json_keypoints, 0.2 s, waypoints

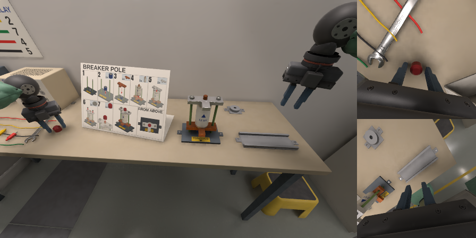R 476 -412 213, 0 0 -100, -57 -82 0, 27. L 648 529 20, 0 -1 -100, 50 -86 1, 45. Camera 142 -7 454, 76 -7 -64, -9 -100 0
{"right": {"points": [475.9, -411.5, 332.9, 489.7, -392.4, 213.0, 463.0, -431.0, 212.9]}, "left": {"points": [648.1, 529.4, 139.8, 665.0, 500.3, 20.0, 631.9, 556.8, 19.5]}}

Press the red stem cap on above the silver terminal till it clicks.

{"right": {"points": [475.8, -411.9, 332.8, 489.6, -392.7, 212.9, 462.9, -431.4, 212.8]}, "left": {"points": [648.0, 529.8, 136.1, 664.9, 500.8, 16.3, 631.9, 557.3, 15.8]}}
